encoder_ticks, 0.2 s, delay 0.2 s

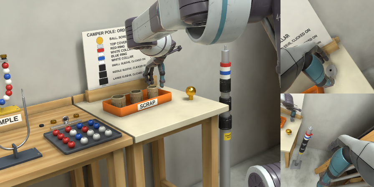R joints 7 106 9 134 70 -56 58, 540 -365 1165, 0 0 -100, 100 0 0, 119, tips 21 -14 152, 30 130 154, 6 130 155. L joints 90 14 -90 43 47 -60 73, 989 137 870, -1 -1 -100, -88 -48 1, 66, tips 22 -14 154, 30 -100 154, 6 -100 154. Torso joints 526. Camera -815 522 1367, 95 -15 -29, -18 -98 -7
2124,3252,2155,3573,2843,1415,2709,119,21,-14,152,30,130,154,6,130,155,3073,2204,1020,2540,2579,1364,2880,66,22,-14,154,30,-100,154,6,-100,154,526

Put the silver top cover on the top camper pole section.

2122,3252,2155,3572,2843,1417,2709,119,21,-14,152,30,130,154,6,130,155,3055,2179,999,2488,2582,1404,2883,41,22,-28,154,30,-86,154,6,-87,154,526
